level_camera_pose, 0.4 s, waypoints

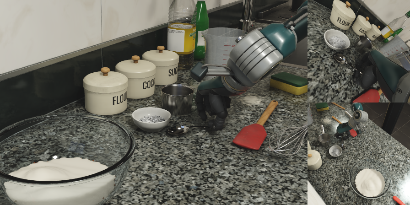R 128 381 798, -3 100 7, -37 -8 93, 7, tips 17 31 106, 18 64 107, 6 43 73, -10 41 66, -22 39 59. Camera 391, 1 38 92, 100 -2 0
R532595450497600507463492593007t500500500i500500500m500500500r500500500l500500500

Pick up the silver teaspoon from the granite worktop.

R531598450495599513464486592007t500501500i500498500m500500501r500499500l501500500
